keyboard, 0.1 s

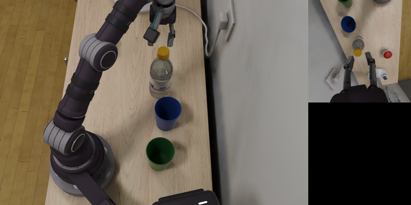R 37 602 458, 0 100 0, -100 0 3, 33. Camera 879, 3 90 44, 100 -4 0

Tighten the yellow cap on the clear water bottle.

> r1 s1 z36
